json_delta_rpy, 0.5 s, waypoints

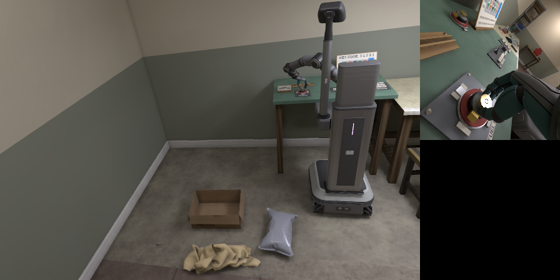R 377 269 49, 0 -4 -100, 1 -100 4, 20, tips 8 23 104, 20 55 105, 5 55 105. Base. Camera -1815 417 948, 81 27 -52, 22 -96 -16

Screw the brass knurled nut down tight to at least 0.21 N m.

{"arm": {"position": {"x": 0.1, "y": 0.1, "z": 0.6}, "rotation": {"roll": 0.0, "pitch": 0.0, "yaw": -22.0}, "grip": 0.01, "thumb": {"thumb_x": 10.0, "thumb_y": 25.3, "thumb_z": -9.6}, "index": {"index_x": -2.0, "index_y": -11.8, "index_z": -3.9}, "middle": {"middle_x": 0.3, "middle_y": -14.1, "middle_z": -6.3}}}
